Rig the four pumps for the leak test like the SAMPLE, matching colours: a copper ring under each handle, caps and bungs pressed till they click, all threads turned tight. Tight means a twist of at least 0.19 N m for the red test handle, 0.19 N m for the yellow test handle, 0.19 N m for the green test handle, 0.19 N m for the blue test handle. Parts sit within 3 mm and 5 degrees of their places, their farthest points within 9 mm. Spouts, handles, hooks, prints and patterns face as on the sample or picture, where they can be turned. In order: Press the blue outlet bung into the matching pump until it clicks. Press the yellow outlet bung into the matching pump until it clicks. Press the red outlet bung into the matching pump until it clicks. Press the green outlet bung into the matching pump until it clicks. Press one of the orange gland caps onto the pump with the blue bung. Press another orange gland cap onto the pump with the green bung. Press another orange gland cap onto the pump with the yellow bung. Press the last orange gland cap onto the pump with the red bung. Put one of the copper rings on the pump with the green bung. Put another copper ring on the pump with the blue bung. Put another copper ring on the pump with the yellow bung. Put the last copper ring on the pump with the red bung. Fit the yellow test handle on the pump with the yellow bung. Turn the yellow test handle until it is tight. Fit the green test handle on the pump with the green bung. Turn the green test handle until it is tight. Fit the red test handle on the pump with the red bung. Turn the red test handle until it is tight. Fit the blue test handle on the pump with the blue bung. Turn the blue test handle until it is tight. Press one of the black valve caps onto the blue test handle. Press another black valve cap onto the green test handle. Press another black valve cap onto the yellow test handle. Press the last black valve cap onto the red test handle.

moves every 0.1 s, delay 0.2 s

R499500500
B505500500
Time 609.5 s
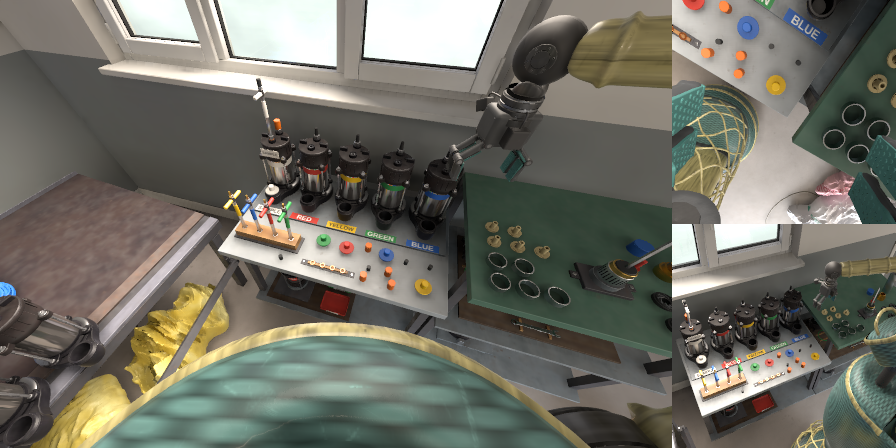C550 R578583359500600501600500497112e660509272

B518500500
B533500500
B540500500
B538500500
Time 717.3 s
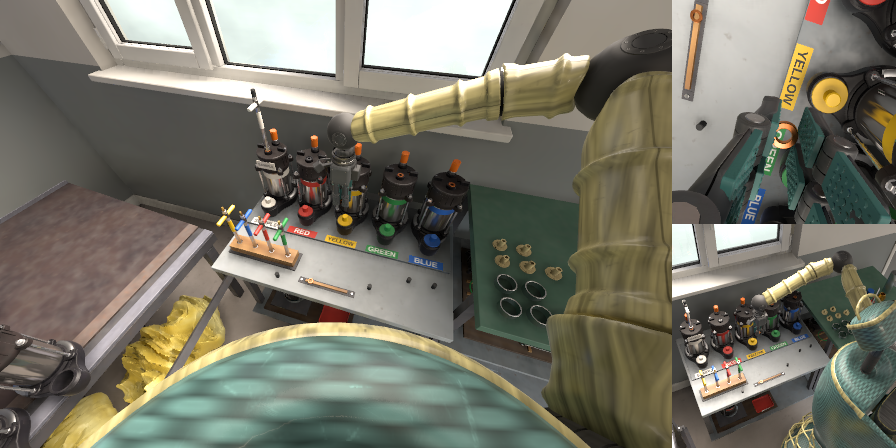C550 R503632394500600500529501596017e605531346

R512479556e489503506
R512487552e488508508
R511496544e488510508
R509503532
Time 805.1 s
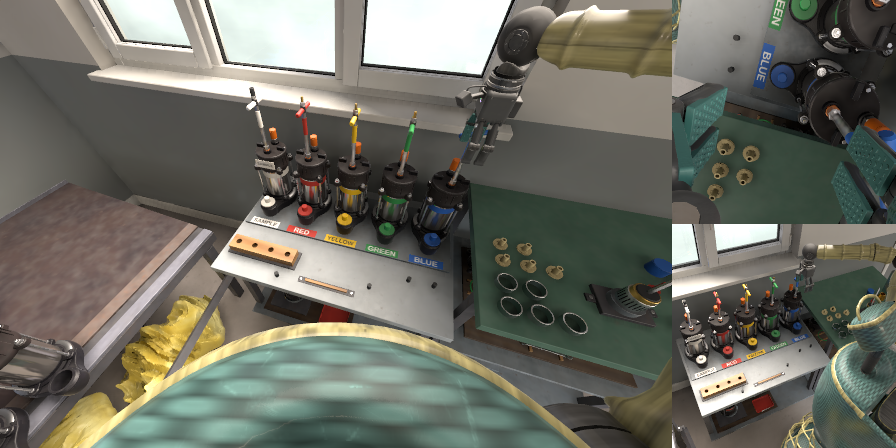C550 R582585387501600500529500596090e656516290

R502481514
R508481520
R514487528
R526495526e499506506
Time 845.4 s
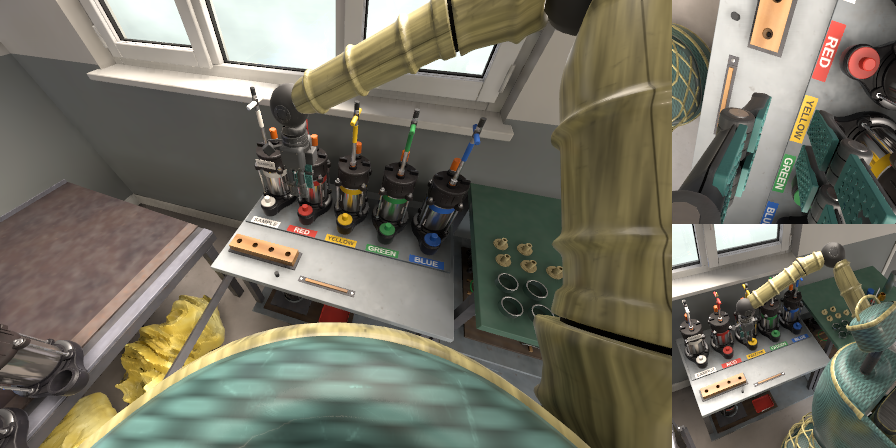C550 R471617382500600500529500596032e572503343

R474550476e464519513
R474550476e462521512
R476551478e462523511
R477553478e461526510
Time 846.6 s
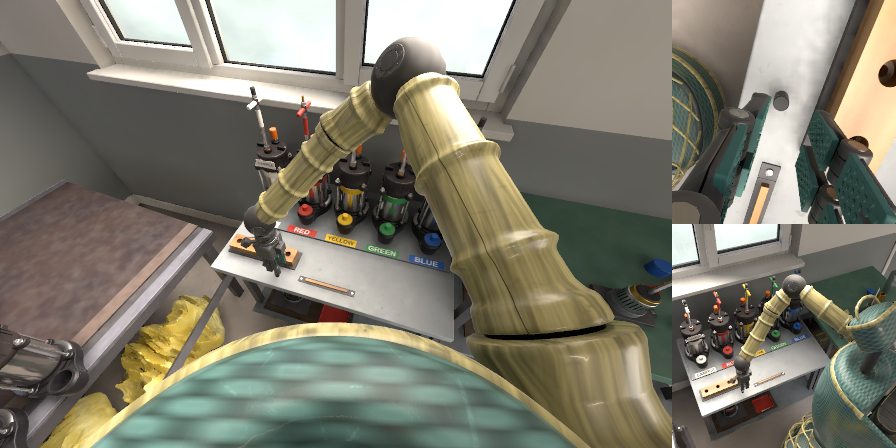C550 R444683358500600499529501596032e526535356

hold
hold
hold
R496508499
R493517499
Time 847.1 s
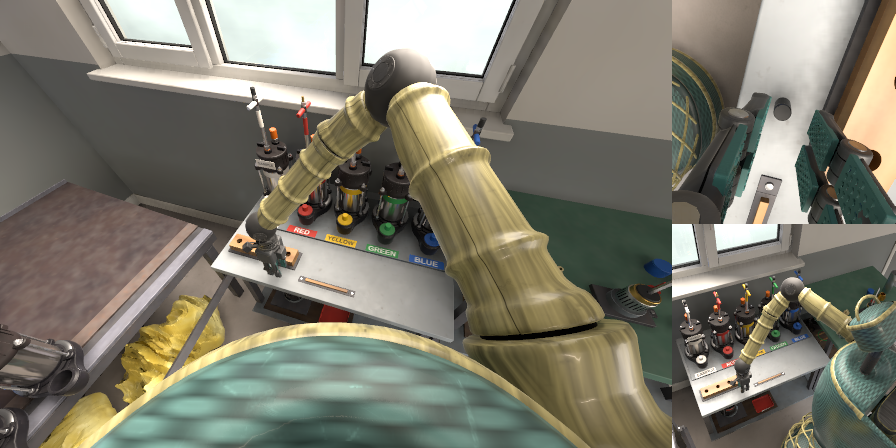C550 R444687358500600500529500596032e524539357

R494520499
R497519500
R500511500
hold
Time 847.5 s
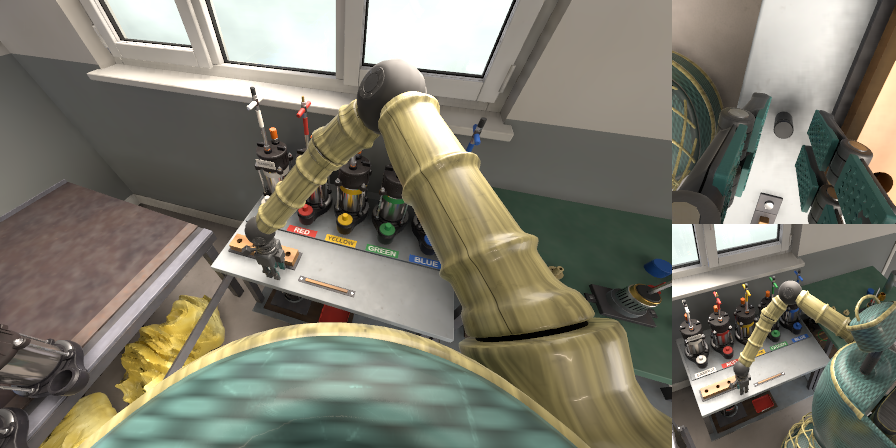C550 R442693358500600500529500596032e521543357

hold
R500500499500500500475
hold
hold
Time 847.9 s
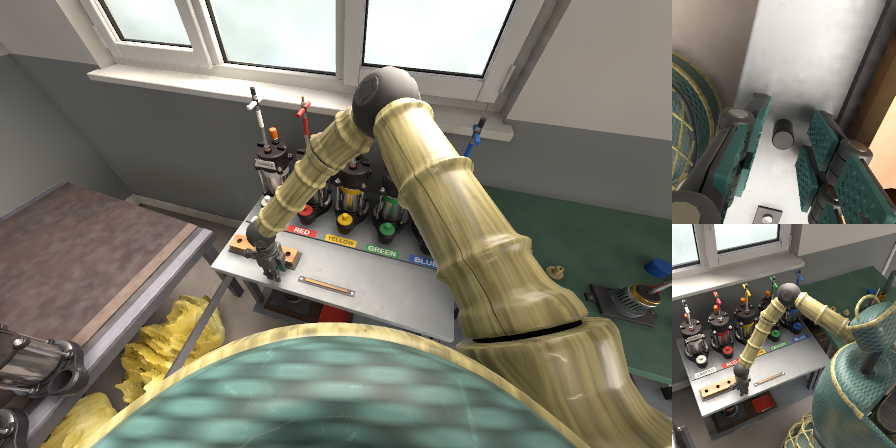C550 R442696358500600500529500596032e519545357

hold
hold
R500500500500500500496
hold
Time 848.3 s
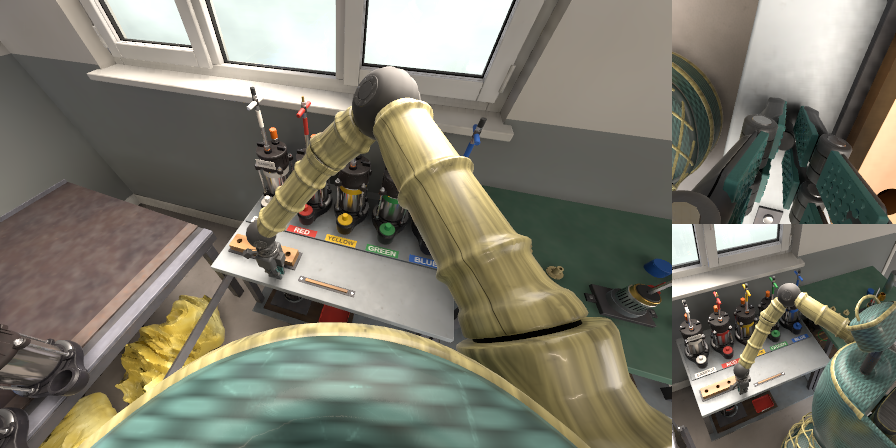C550 R442696358500600500529500596010e519545357

R500500500500500500504
hold
hold
hold
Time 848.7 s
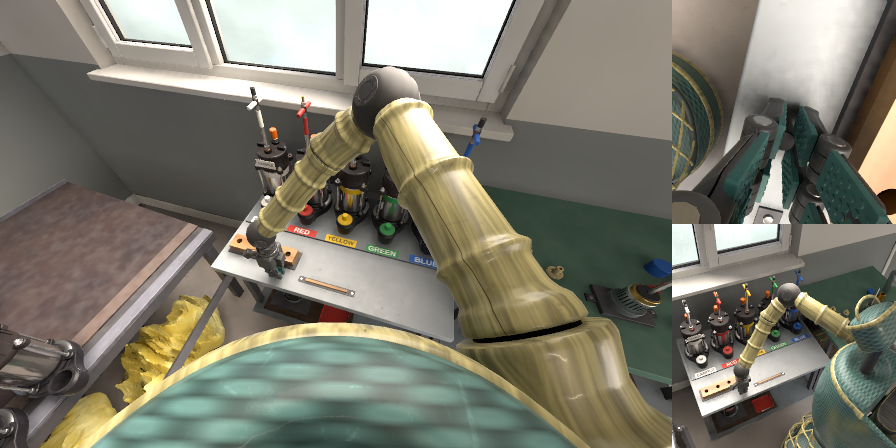C550 R442696358500600500529500596010e519545357

hold
R500491500e504495500
R500481500e507488499
R501467503e512479498
R502457506e517473497
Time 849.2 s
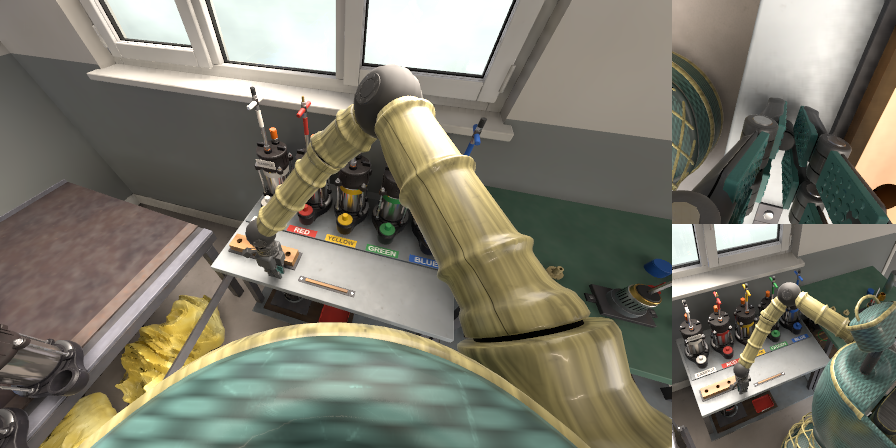C550 R442693358500600500529500596010e520545357

R503447512e524468496
R506443517e529469496
R507441521e531471496
R508442524e531473495
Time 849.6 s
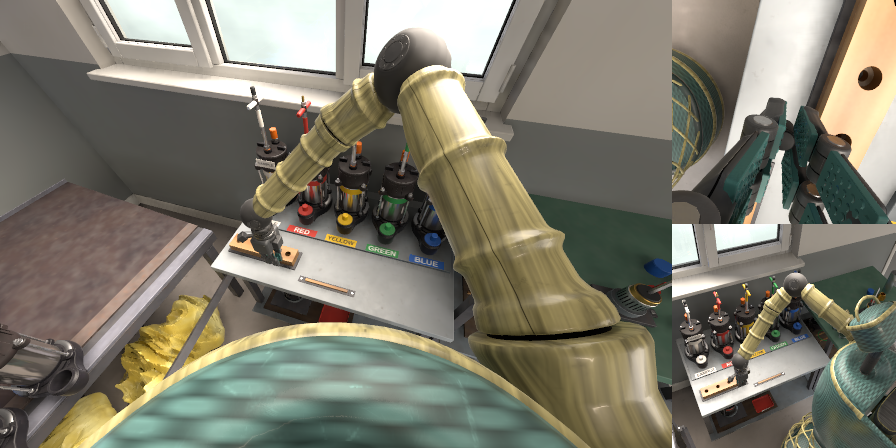C550 R443677361500600500529500596010e527533355

R509443527e530476494
R509444529e528480494
R510444531e526481493
R510446530e523483493
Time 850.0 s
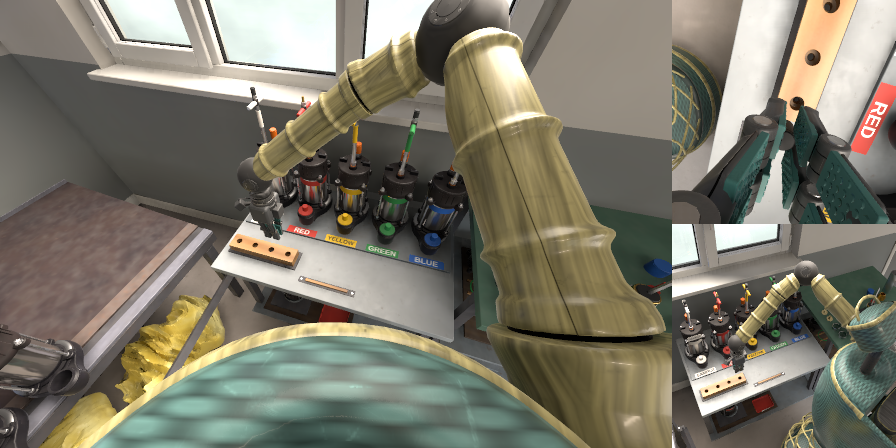C550 R447649372500600500529500596010e540520353

R509446532e521484493
R510447533e518486494
R511448534e515488494
R511449533e512489494
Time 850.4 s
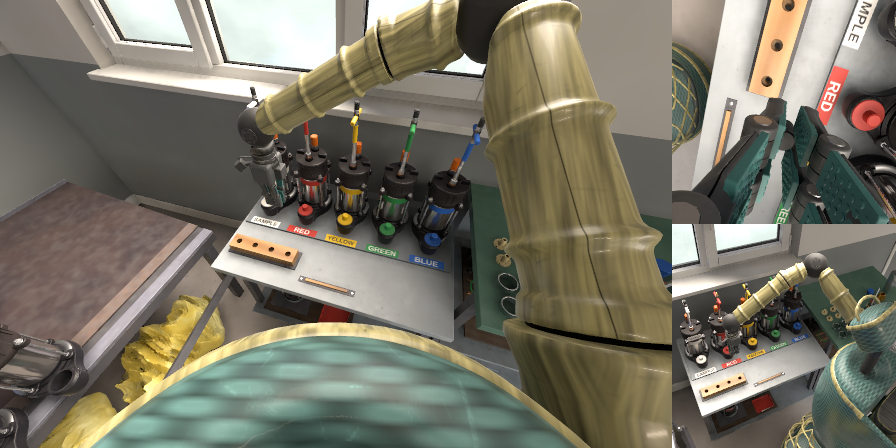C550 R451624386500600500529500596010e551512350

R511448535e509490494
R511449535e506492495
R511450536e503494496
R511451538e499494497
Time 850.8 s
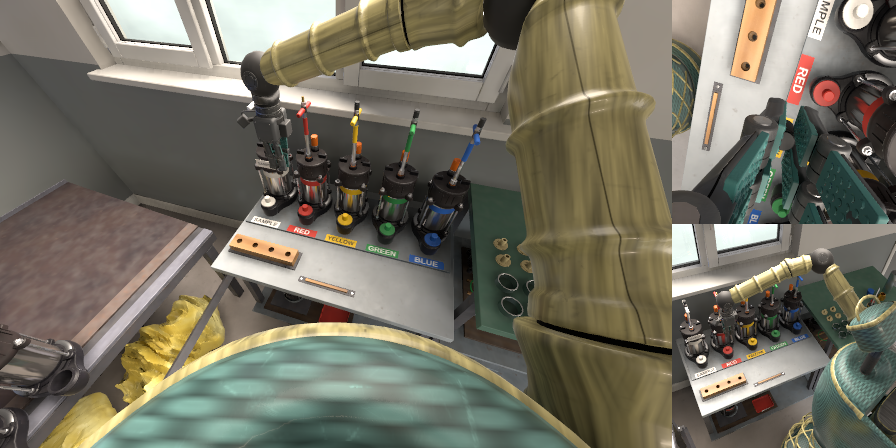C550 R456602401500600499529501596010e557508347

R512451539e496496498
R513454540e492499500
R514457543e488503502
R513462545e482506504
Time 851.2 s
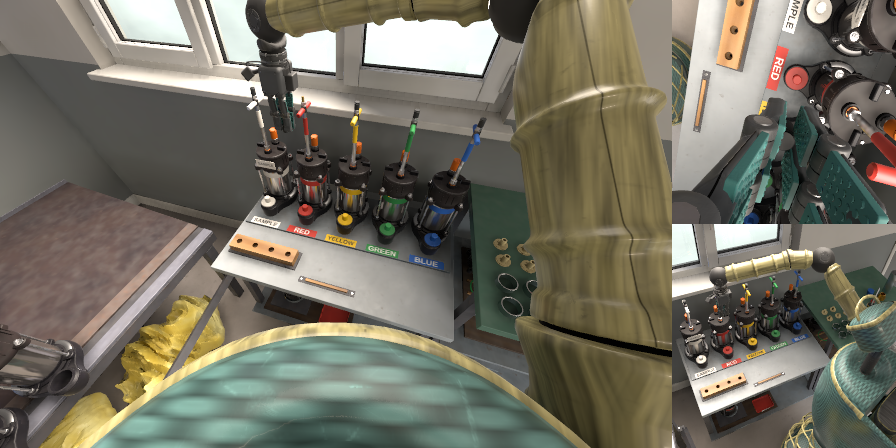C550 R461580417499600499529501596010e558505346

R512472544e479511506
R511483540e479514507
R509495530e483514507
R506502521
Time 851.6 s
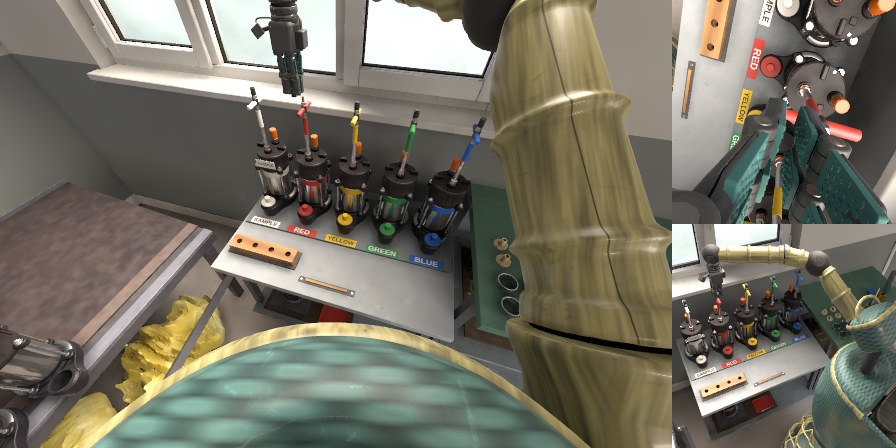C550 R467565436499600499529501596010e551508348

R502503510
hold
R500500500
hold
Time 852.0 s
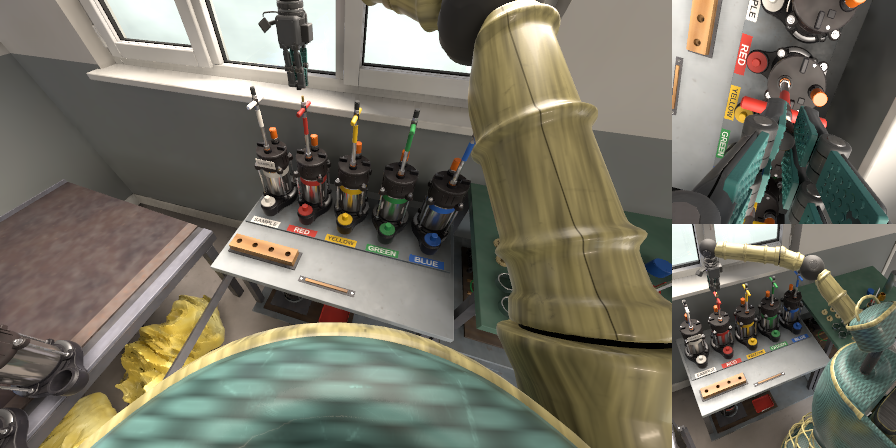C550 R469565443500600499529501596010e545513350

hold
hold
R499501499
hold
hold
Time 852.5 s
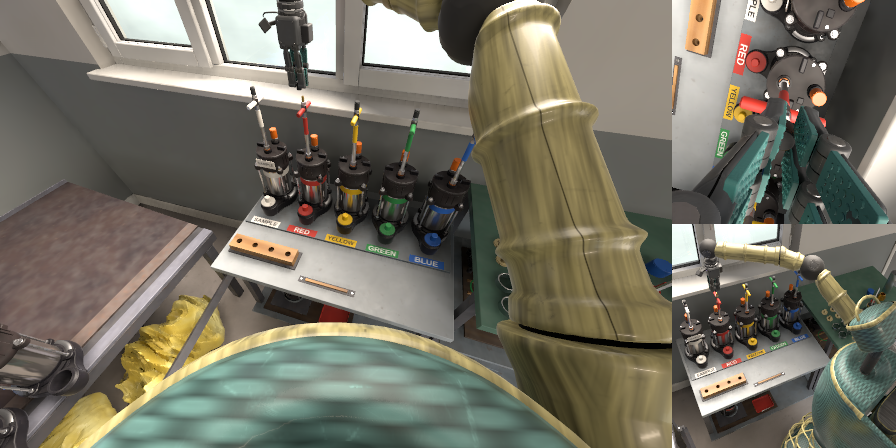C550 R470565443500600500529500596010e546513350

hold
R504505500
R506510500
R506511500
R503509500
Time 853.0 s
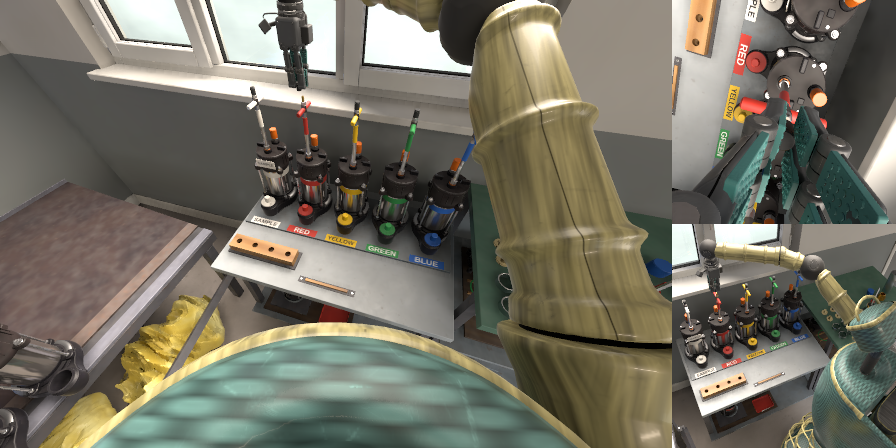C550 R469565443500600500529500596010e546513350

R500508500
R499508500
R500513500
R500516500
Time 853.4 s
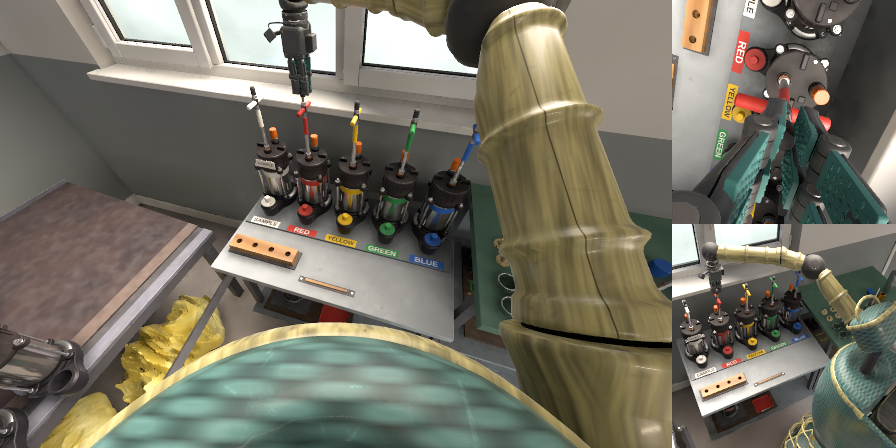C550 R472570443500600500529500596010e548514351

R500517500
R500519501e504508504
R499520501e504509504
R500519501
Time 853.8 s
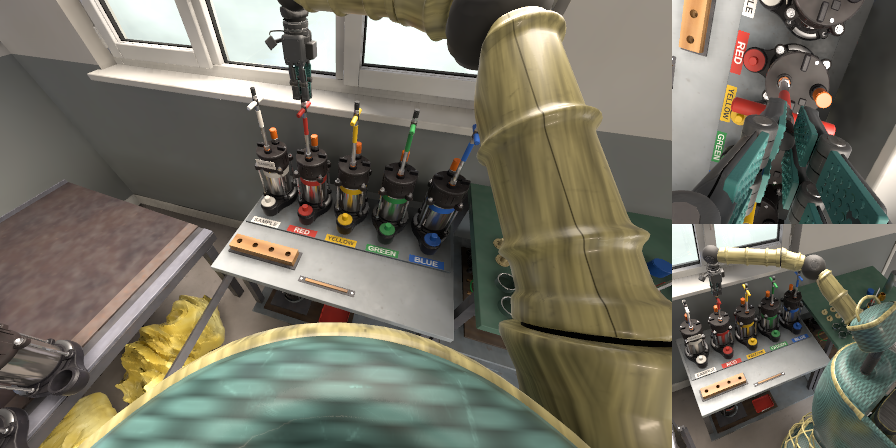C550 R471574444500600500529500596010e549515351

R500512501
R499504501
R500503501
hold
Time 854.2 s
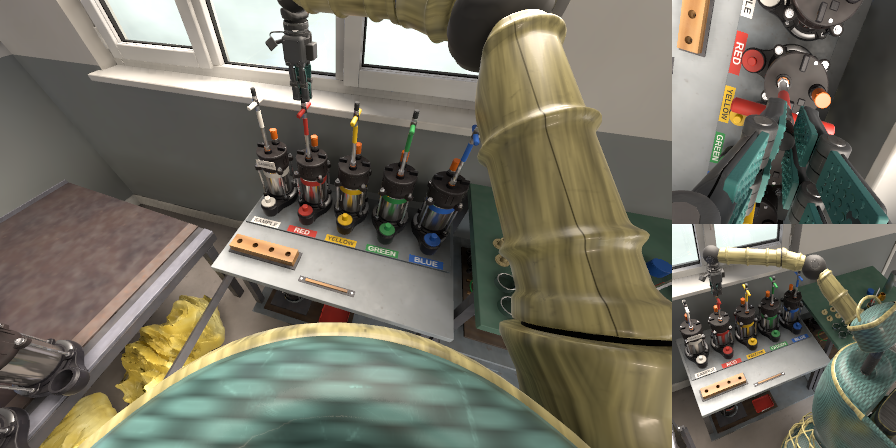C550 R472574444499600501529500596010e550515352

hold
R500502500
R500501500500500499518
hold
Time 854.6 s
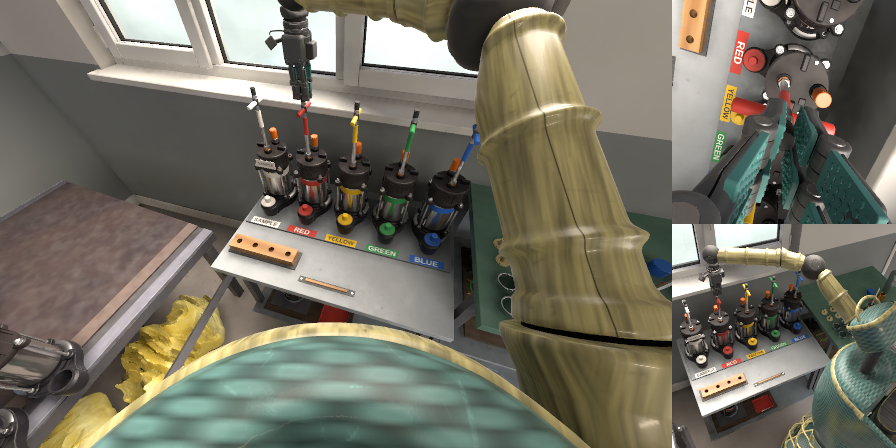C550 R472574444500600500529500596010e549515351

hold
R499499500
hold
hold
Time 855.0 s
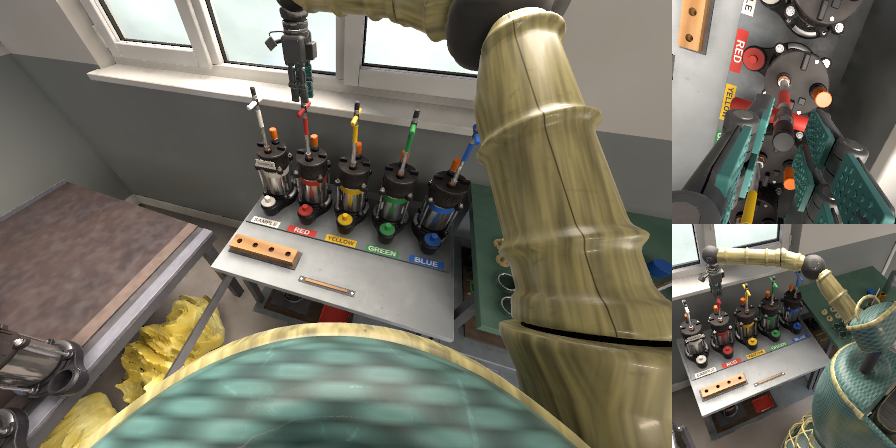C550 R472574443500600500529500596028e549515351

R500500500
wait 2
R500492500
R500484499
R499476496
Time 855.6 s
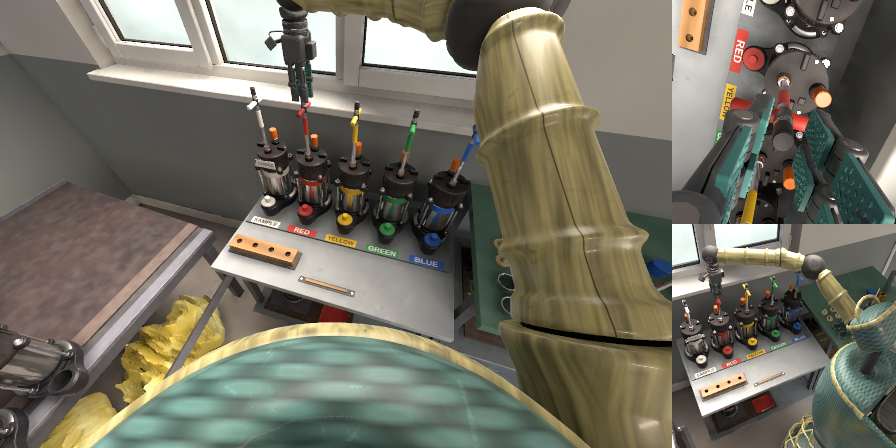C550 R471574443500600500529500596028e549515351

R497472491500500500532e500489494
R493478480e508485491
R490488468e514481490
R488494458
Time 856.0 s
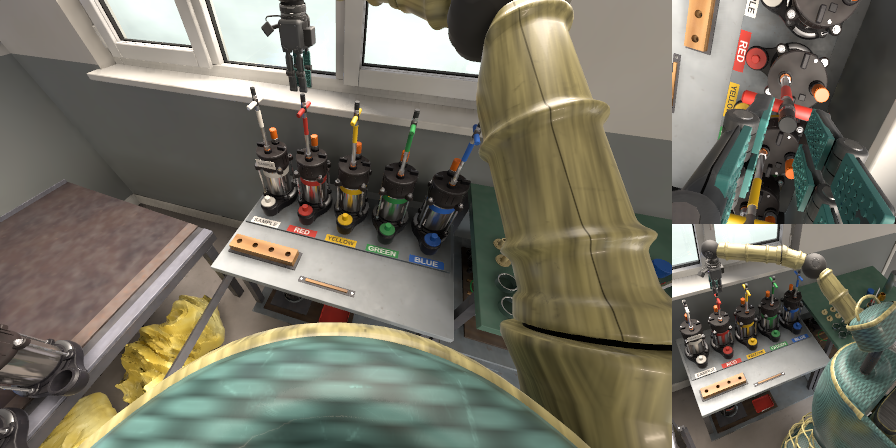C550 R471565442500600500529500596028e548511349

R486497454
R487499456
R489500463e512487491
R492500473
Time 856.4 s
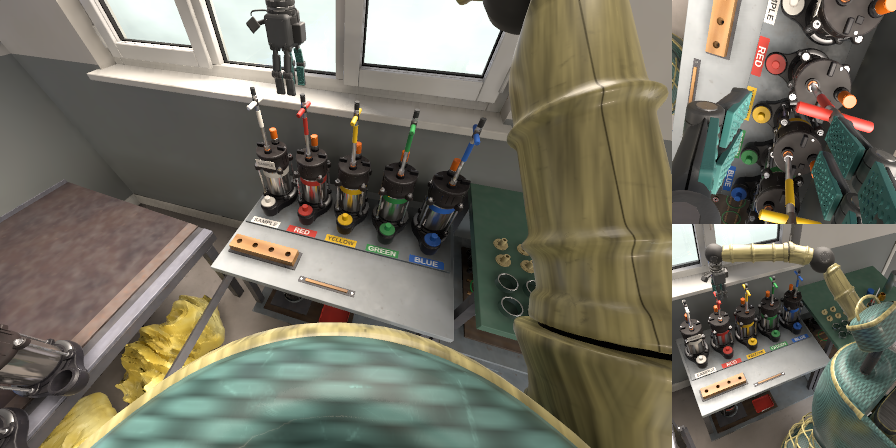C550 R466562425501600501529499596060e555502344

R495501483
R497500492
hold
hold
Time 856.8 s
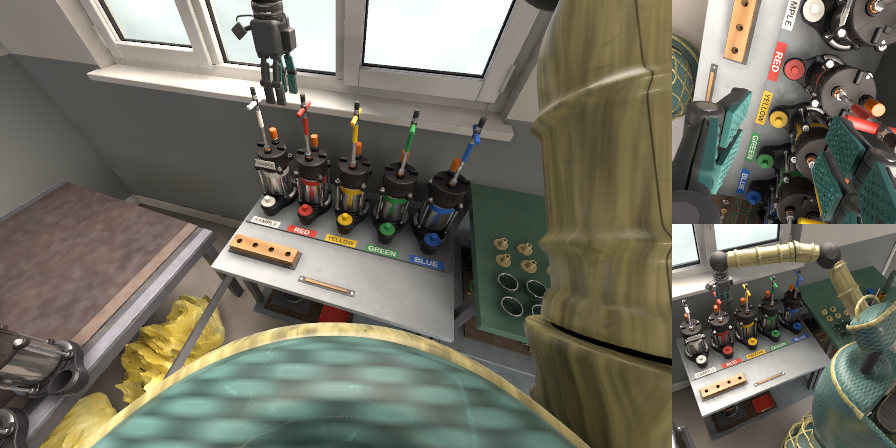C550 R462561414501600501529499596060e558497340

hold
R500500499
R500500499
hold
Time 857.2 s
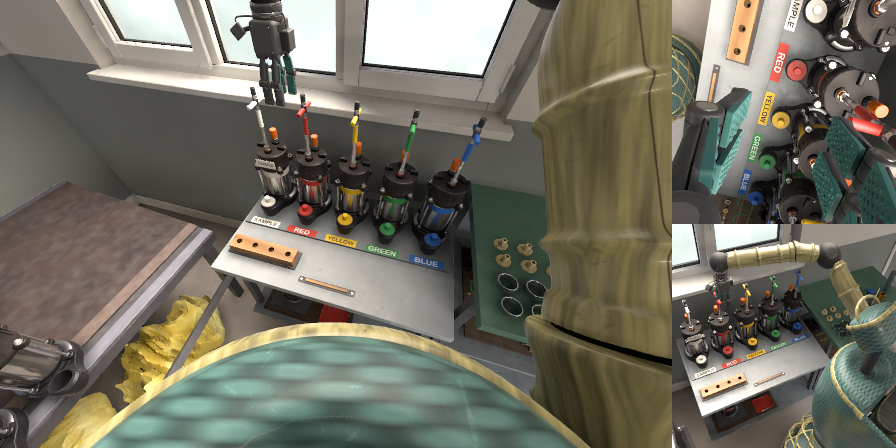C550 R462562412500600500529500596060e558496340

hold
hold
hold
hold
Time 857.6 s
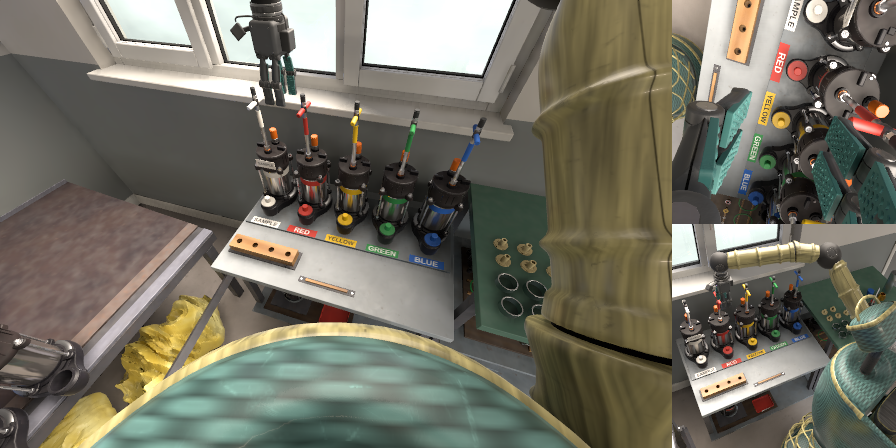C550 R462562412500600500529500596060e558496340

hold
hold
hold
hold
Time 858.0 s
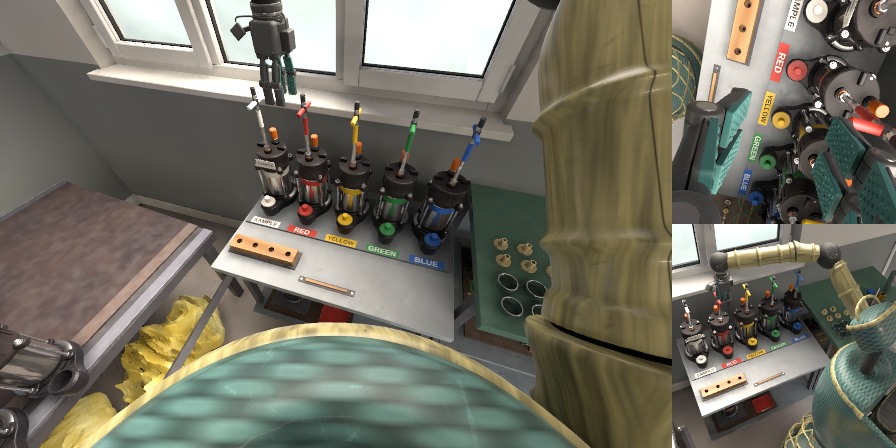C550 R462562412500600500529500596060e558496340

done
